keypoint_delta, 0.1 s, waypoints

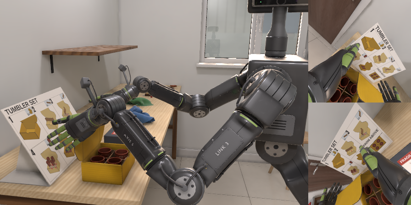R -230 292 1065, -53 26 -81, -65 48 58, 30, tips 56 103 74, 27 143 96, 4 154 102, -18 145 98, -40 123 85. L -258 293 905, -25 27 93, 80 -49 35, 30, tips 56 -104 74, 27 -144 97, 4 -153 102, -17 -145 97, -40 -121 88. Base. Camera 507, 0 24 97, 100 -1 0

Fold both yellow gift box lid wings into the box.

R516503485501496499492495505t500500500m500500499r500500500l500499500 L515501509504499500503498501t499500500i500501500m500500500r500500501l499498497 B500501500
